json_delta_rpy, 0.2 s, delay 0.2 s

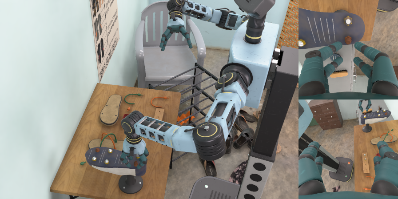R 389 -101 418, -30 80 -51, 95 24 -19, 112, tips 19 -66 131, 19 66 131, -19 66 131, -19 -66 131. L 369 444 208, 0 0 -100, -98 -19 0, 23, tips 19 20 131, 19 -20 131, -19 -20 131, -19 20 131. Base. Camera -13 1266 1341, 27 -70 -66, -93 -37 0

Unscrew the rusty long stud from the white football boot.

{"left": {"position": {"x": 1.7, "y": -0.1, "z": -11.5}, "rotation": {"roll": 0.0, "pitch": 0.1, "yaw": -5.4}}}
